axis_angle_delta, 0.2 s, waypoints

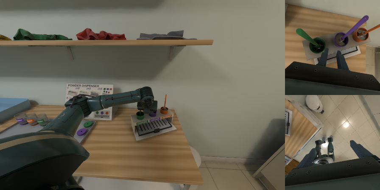R 404 -255 497, 0 0 -100, 0 -100 0, 110. L 546 307 171, 46 21 -86, 43 -90 1, 27. Base. Head 34 27. Camera 105 51 552, 74 50 -45, 56 -83 0

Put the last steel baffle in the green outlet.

right position: 0.0 0.0 0.0
left position: -4.8 2.1 -0.2; rotation: -0.23 0.96 0.14 0.2; gripper: 3.8
base: 0.0 0.0 0.0
